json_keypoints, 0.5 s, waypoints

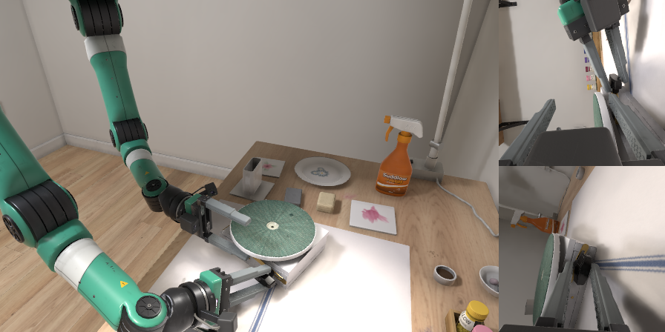R 527 -137 35, 54 78 -33, 1 -39 -92, 25. L 478 -104 98, 95 -32 0, 0 0 -100, 80. Base. Camera 624 -563 553, -24 82 -52, 96 29 0
{"right": {"points": [462.4, -230.5, 74.2, 526.6, -128.3, 55.7, 527.1, -145.9, 14.4]}, "left": {"points": [364.3, -66.2, 97.8, 478.0, -104.4, 47.7, 478.0, -104.4, 147.7]}, "base": [0.0, 0.0, 0.000]}

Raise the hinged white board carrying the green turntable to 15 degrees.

{"right": {"points": [463.8, -229.7, 75.2, 521.6, -130.9, 37.9, 534.7, -143.6, 29.7]}, "left": {"points": [364.2, -66.9, 98.2, 477.9, -104.5, 47.7, 478.5, -104.0, 147.7]}, "base": [0.0, 0.4, 0.000]}
